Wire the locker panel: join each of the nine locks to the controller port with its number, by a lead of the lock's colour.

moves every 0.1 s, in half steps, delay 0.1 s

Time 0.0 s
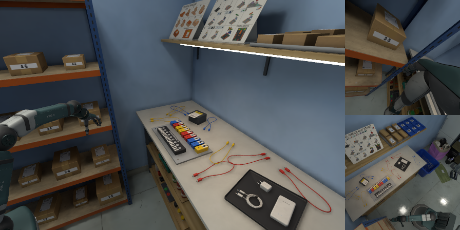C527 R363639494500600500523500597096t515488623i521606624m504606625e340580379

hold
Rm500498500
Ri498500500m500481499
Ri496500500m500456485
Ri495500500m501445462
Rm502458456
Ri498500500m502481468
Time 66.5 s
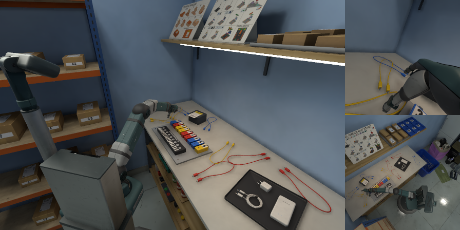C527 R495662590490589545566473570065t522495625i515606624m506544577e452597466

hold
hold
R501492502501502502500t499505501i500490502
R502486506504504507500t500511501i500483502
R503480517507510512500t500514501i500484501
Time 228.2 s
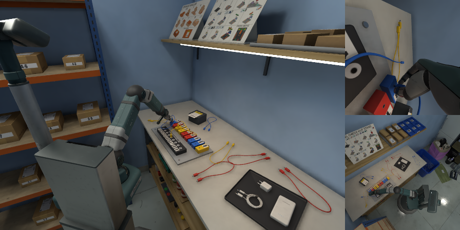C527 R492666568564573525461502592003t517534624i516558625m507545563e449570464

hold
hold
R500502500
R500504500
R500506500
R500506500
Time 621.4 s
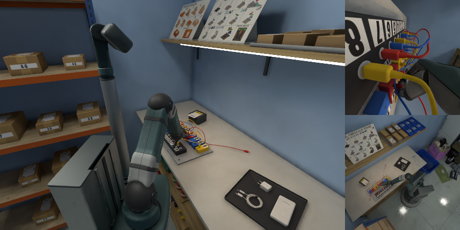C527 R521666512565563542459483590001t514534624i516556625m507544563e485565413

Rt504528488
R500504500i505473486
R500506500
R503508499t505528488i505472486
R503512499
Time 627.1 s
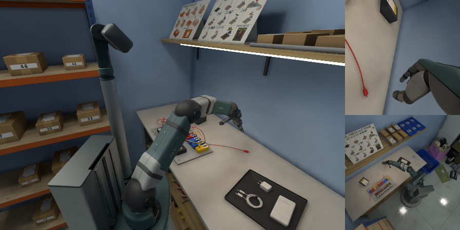C527 R606638482554584491519498598016t515525624i515569625m507543574e511567399

R549562486498508504500
R534566490499506502500
R521566493499504502500
R515566496499504502500
R511564496
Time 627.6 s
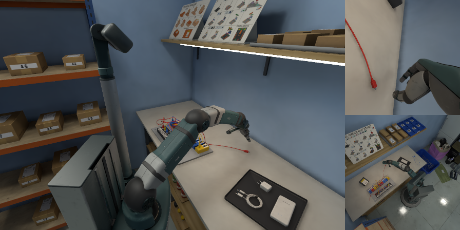C527 R616655479550585486525501597016t515525624i515569625m507543574e521579403

R508562497499502502500
R505548498
R504530500
R503514499
hold
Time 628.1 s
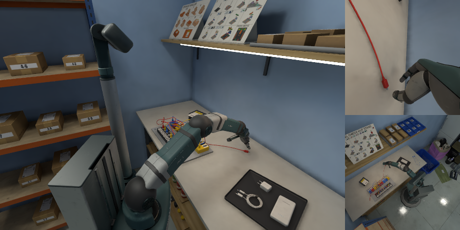C527 R618668478549586485527502596016t515525624i515569625m507543574e525587405

hold
hold
R493506501
R490518502
R487532503
R485542504500500500500
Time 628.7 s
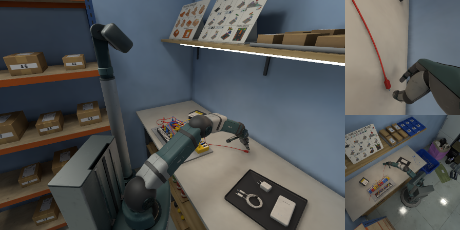C527 R617670478549586485527501596016t515525624i515569625m507543574e525587405

R490536502500500500500
R497524501500500500500
R497512501
hold
R500498500
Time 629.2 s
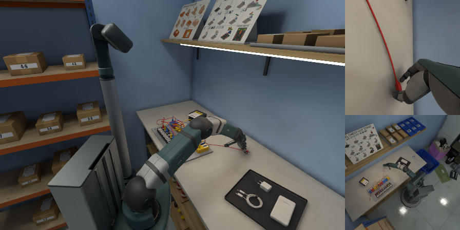C527 R615678479549586486526501597016t515525624i515569625m507543574e526590407

hold
Rt500505500i500496500
hold
Rt500505500i500496500
Rt500504500i500496500
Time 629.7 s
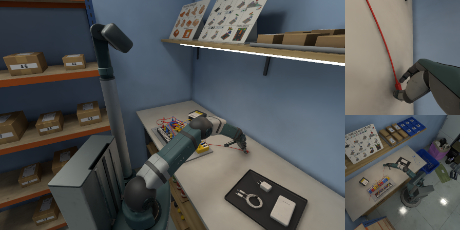C527 R615678479549586486526501597013t515527624i515567625m507543574e526590407

Rt500504500i500496500
Ri500495500
Rt500504500i500495500
Rt500504500i501495500
Rt500499500i500498500
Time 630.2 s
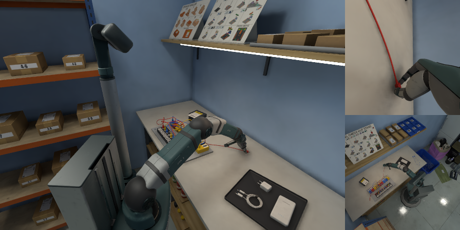C527 R615678479549586486526501597004t515533624i516560626m507543574e526590407

Rt500505498i501494498m500500499
Rt501511496i502489495m500500497
Rt502516494i503486494
Rt502515495i502487495m500500497
Rm500500497
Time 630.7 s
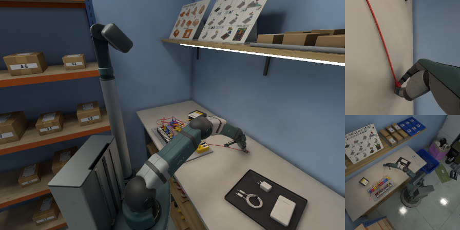C527 R615678479549586486526501597001t515535624i517557625m507543572e526590407

Rm500500497
Rm500500497
hold
R500498500m500500497
R500488500
R497474501m500500497
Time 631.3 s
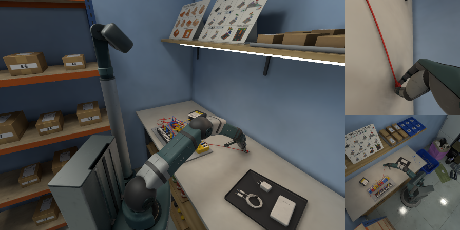C527 R615678479549586486526501597001t515535624i516558625m507544567e526590407

R490452502502502501500
R485432504505504504500
R474414507506506505500m500501498
R466406510510508507500
R461402512511508510500
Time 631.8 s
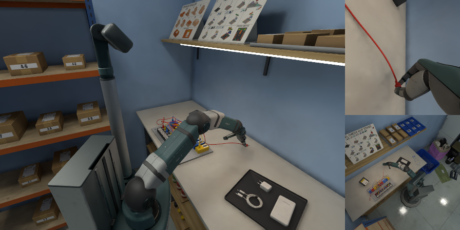C527 R613666480547587487528499596001t515535624i516558625m507544564e521581404

R461400512509508509500
R461402512509508509500
R461402512511508510500
R458402513512508508500
R455404514512506508500
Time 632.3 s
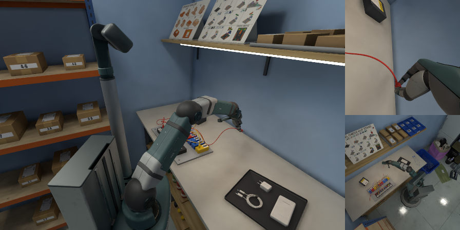C527 R601637484538592493536492593001t515535624i516558625m507545563e512567399

R448408515513506506500
R443412516515506505500
R437418520517504506500
R431422522518502504500
R426430524519500503500
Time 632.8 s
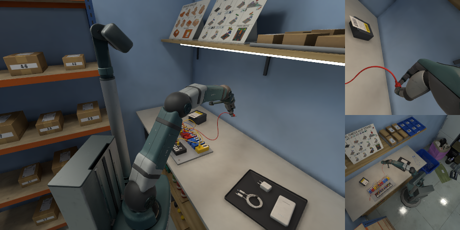C527 R586612488533594504542482589001t515535624i516558625m507545563e501557394

R421434524521500502500
R418436526523498503500
R418438526523498503500
R416440526522496504500
R413444527522496506500
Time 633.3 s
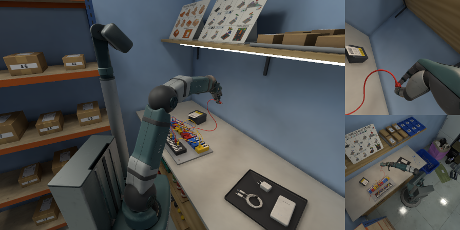C527 R565593496531592523542465584001t515535624i516558625m507545563e488548386

R408454528522496511500
R405468529520496514500
R402490527515496519500t503514495
R400510527511496523500
R404530524506496525500
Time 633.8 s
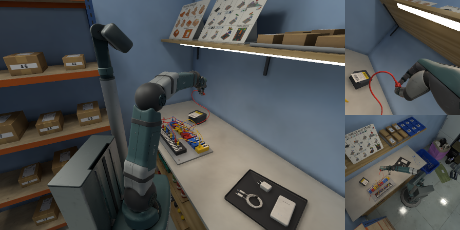C527 R543583503522589540543454578001t515535624i516558625m507545563e479544380

R406544523502498528500
R409550522500498527500
R410552520498498526500
R410552520497498528500
R409552522497500528500
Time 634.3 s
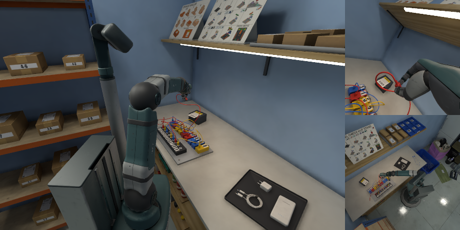C527 R514595509497590543552464578001t515535623i516558625m507545563e475544380

R409552522496500527500
R412552521495500524500
R420556518496500522500
R428562516495500520500
R443566512497500516500
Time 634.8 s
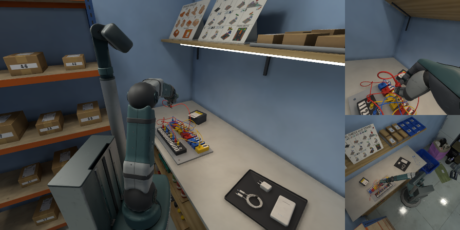C527 R490610515476588540559480579001t515535623i516558625m507545563e473546386

R460568509496502512500
R475566506498502508500
R483564503499502506500
R488562501
R493558501498502504500
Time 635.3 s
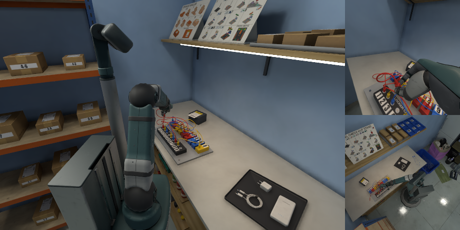C527 R481626517467586538561489578001t515535623i516558625m507545563e472549394

R496558500498502504500
R497556501
R497556501499502502500
R496554498498502504500
R498544499
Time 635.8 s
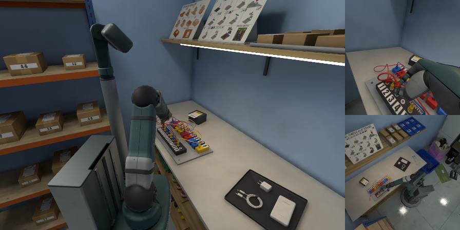C527 R479642517465586538562491578001t515535623i516558625m507545563e473553401

R498530499
R500514500
hold
R500498500
hold
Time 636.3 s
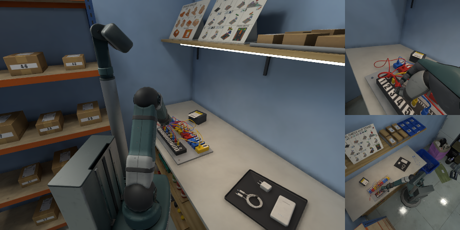C527 R478651517464586537563493577001t515535623i516558625m507545563e473555405

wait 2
R509502504500502500500
R520508510500504500500
R529514514500506500500
R533520514500506500500t501513496i502486495
R528528511
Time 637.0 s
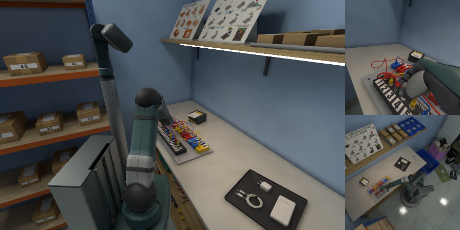C527 R481652519465586538564493576001t515535623i516558625m507545563e474557407

R517534506500502500500
R507532504
R503526499
hold
R501504498
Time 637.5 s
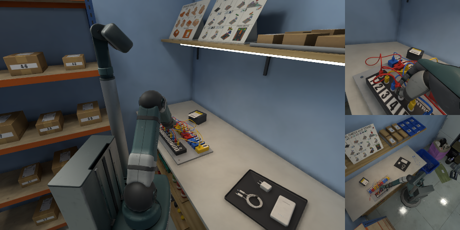C527 R486660521466586539566493574001t515535624i516557625m507545563e476561412

R500502500
R500502500500500500500
hold
hold
hold
R500504500t502515495i502486495
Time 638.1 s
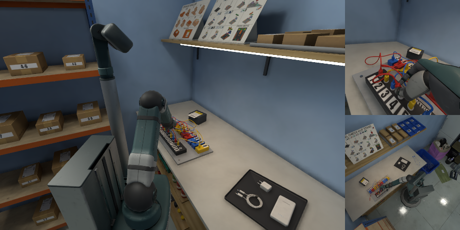C527 R486661521466586539566492574001t515534624i516557625m507545563e476562412

R500508500
R498508499t502516495i503485494
R498508499
R500508500
R500508500
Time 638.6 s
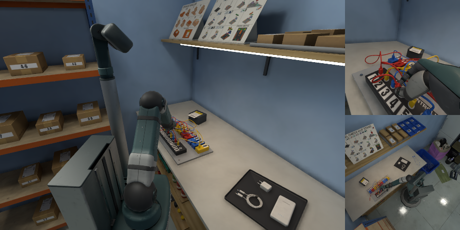C527 R486663521466586539566493574001t514535624i517557625m507545563e476562413

R501508498
R501508498
R503508499
R504510497
R504510495497502501500
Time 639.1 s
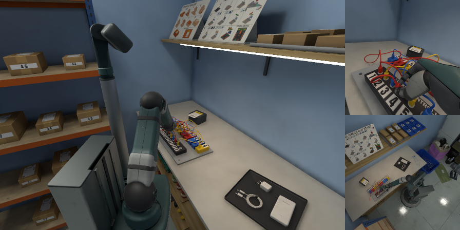C527 R486664521466586539566492574001t514535624i517557625m507545562e477563413

R504508495496502503500
R506506496496502503500
R507506495495502502500
R507506495495502502500
R507506495496502503500
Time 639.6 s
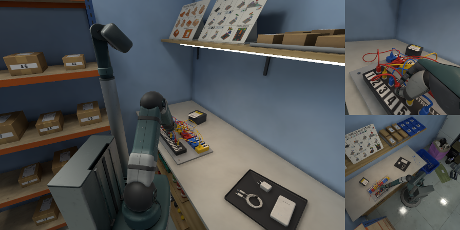C527 R487664520466586538568495573001t515534624i517556625m507545563e477563413

R507506495496502503500
R507506495495502502500
R510508494
R512508495497502501500
R507506495
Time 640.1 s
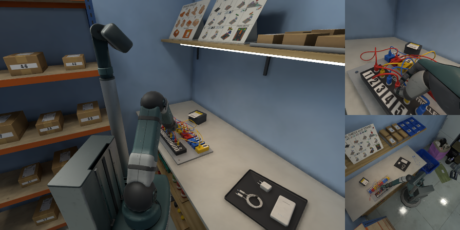C527 R489665519465587536569498572001t515534624i517556625m507545562e478562413

R503502495
R500502496
R496502498
R495502502
R497502505
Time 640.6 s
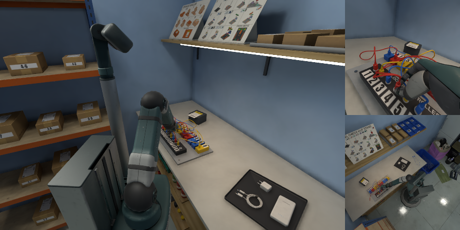C527 R489665518465587536569498572001t514534624i517557625m507545562e478562413

R498502504500500500500
R499502502
hold
hold
R503502499t503524490i503478490
Rt504527489i504475488
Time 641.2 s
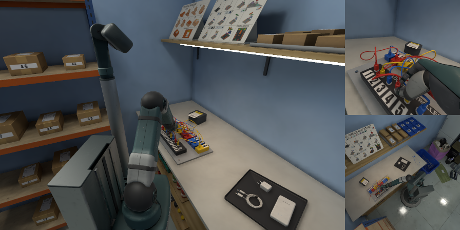C527 R489665519465587536569498572001t514534624i517556625m507545562e478563413

R501502498
hold
R501506498t504528488i505475488
R501508498
R501512498
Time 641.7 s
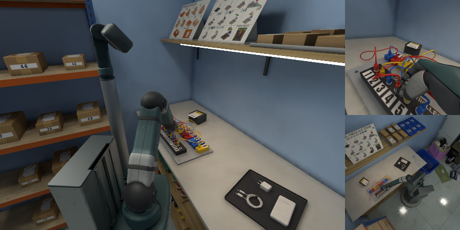C527 R489665519465586536569498572001t514535624i516556625m507545562e478563413

R500514500
R498516499
R498518499
R501520498
R501518498
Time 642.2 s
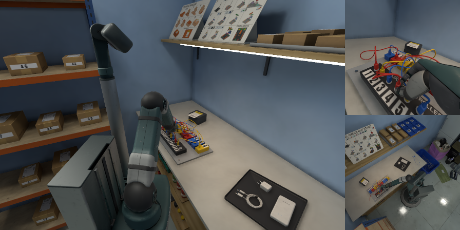C527 R489666519465586536569498572000t514535624i516556625m507545562e478563414

hold
hold
R498510499t503524490i504477489m499500501
R498504499t502512496i502489496m499500502
R500502500t501498500i499504500m500499507
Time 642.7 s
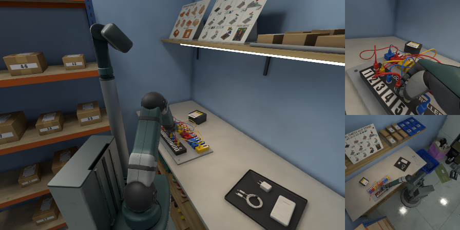C527 R489667519465586536569498572000t515535624i517557625m507545562e478563414

R500500500t500493500i498509500m500499510
Rt500492500i498509500m500499510
R500500500t500493501i498508501m500500508
R501492498t500497501i499506501
R504480495t500500501m499501504
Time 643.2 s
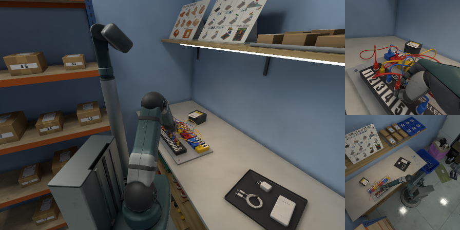C527 R489666519465587536569498572010t515529624i515565625m506543572e478563413

R508464493500502500500
R511446487m500500501
R512430486500502500500i500498500m500500498
R511420487500502500500t500500499i500497499
R509422491500502500500m500500498
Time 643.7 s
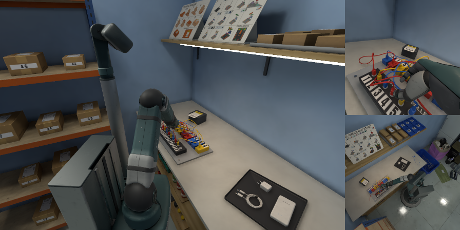C527 R491657516465587536570498571014t515527625i515569626m506544577e477557406

R508430493i500498500
R504450495
R502470496
R501488498
hold
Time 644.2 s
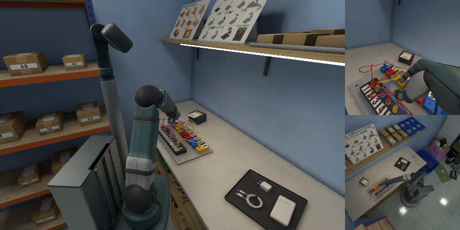C527 R493639514466587537571498570013t515527624i515566626m506544575e476552398

R500500500
hold
R500498500t500497501i500503500
R500488500
R503474499t500498500
R507454499502502501500
R518442495502504501500
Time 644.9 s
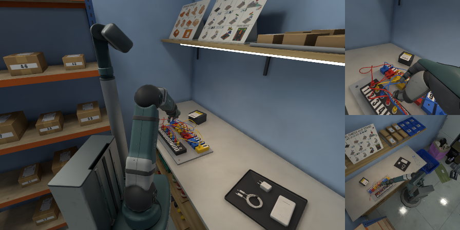C527 R493636514466587537571498570016t515525625i515569626m506544575e476551397

R549460486500510500500
R582488478501518503500
R600508473501522503500
R604514466502522501500
R604516462502522501500
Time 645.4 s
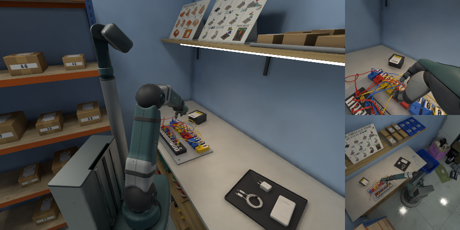C527 R506628511469586541578499563016t515525624i515569626m506544575e479549392

R604518460502522501500
R605518458502522501500
R603516455502522501500
R601516449502522501500
R600516447503522499500
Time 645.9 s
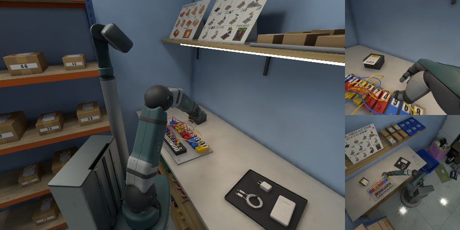C527 R537633500477584549590499544016t515525624i515569626m506544575e486550391

R597516443503522499500
R594516439502522501500
R594512437502522501500
R593510434502522501500
R588508430503522499500
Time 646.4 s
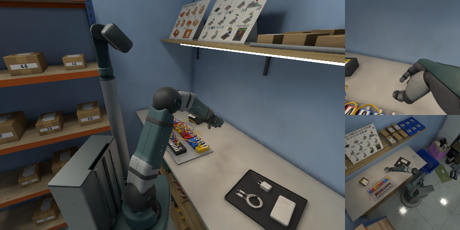C527 R562637485487583554597499524016t515525624i515569626m506544575e493551388

R587506427503522499500
R584504423502522501500
R583502423502522501500
R579500421503522499500
R576500417503522499500
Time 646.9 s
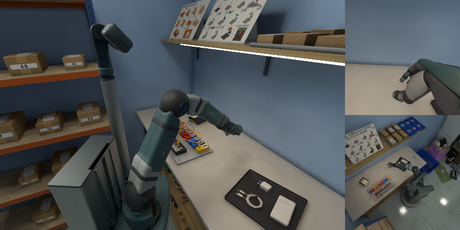C527 R585639466498582558600500504016t515525624i515569626m506544575e500552384

R574500414503522499500
R570500412503522499500
R567500408503522499500
R566500407502522501500
R562500406502522501500
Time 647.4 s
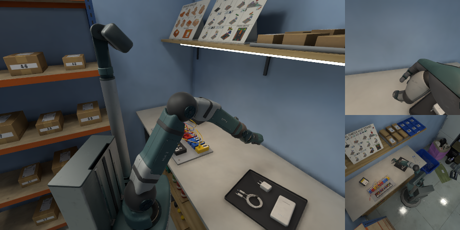C527 R603638446509580560599500486016t515525624i515569626m506544575e505552378

R558500404503522499500
R554500399503520499500
R552500399503520499500
R549500397503520499500
R544502397503520499500
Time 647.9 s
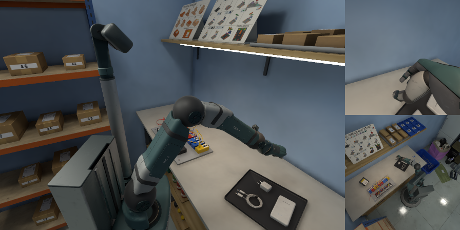C527 R619638421521578559594501466016t515525624i515569626m506544575e510553371

R540502395503520499500
R539500394503520499500
R535500392503520499500
R531500391503520499500
R525502390503520499500
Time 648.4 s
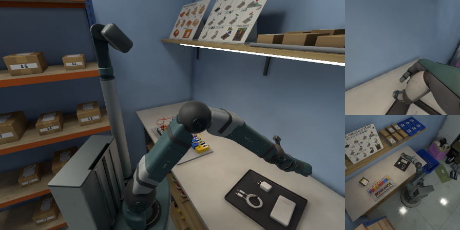C527 R632639391533577555585501447016t515525624i515569626m506544575e514555363

R521504390503520499500
R515506387501520498500
R511508387501520498500
R504508388503520499500
R501510389503520499500
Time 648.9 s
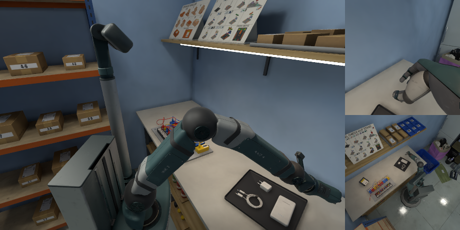C527 R638640361544575549573502432016t515525624i515569626m506544575e517556355

R499510388501520498500
R499510388502520496500
R497510387502520496500
R497510387501520498500
R499514388503520499500
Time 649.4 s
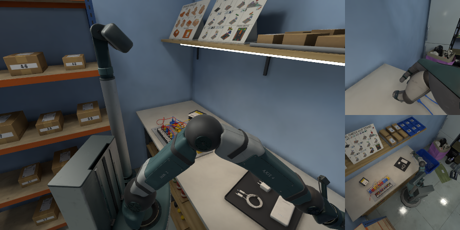C527 R638642332554573541559502419016t515525624i515569626m506544575e518558346

R499518393503518499500
R498530403501516498500
R497544416501514498500
R496558436501510498500
R498566454501508498500
